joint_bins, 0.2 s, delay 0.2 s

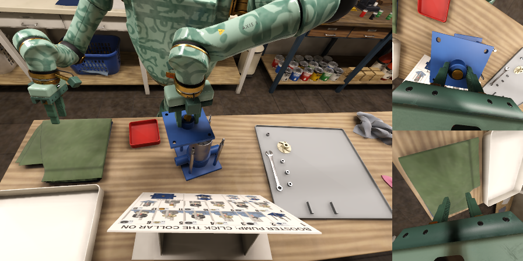R joints 22 35 -9 122 160 141 -134, 446 -315 172, 34 -2 -94, 91 25 32, 38. L joints 118 26 -117 103 133 -84 119, 445 109 256, -1 1 -100, -43 90 1, 39. Torso joints 390. Base. Camera 770 148 660, -59 -2 -81, -14 99 8

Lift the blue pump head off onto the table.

128 128 128 127 128 128 128 88 125 100 136 91 143 113 114 68 128 128 128 128
